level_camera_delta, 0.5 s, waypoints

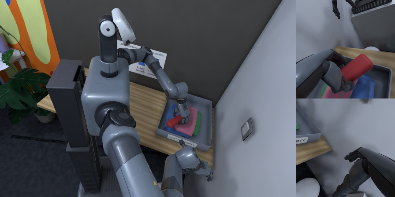R 344 772 314, 0 100 0, 100 0 3, 96, tips 17 -13 122, 29 102 125, 6 107 125, -18 107 121. L 308 793 664, -7 98 16, -56 -17 81, 46, tips 17 -14 123, 26 -77 124, 6 -77 125, -15 -77 121. Base. Camera 954, 9 69 72, 99 -14 0

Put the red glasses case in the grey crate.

R500500500t500500500i501504499m500500500r501500500 L524495583498430498485t500487498i499508499m500505499r500502500 B500500500
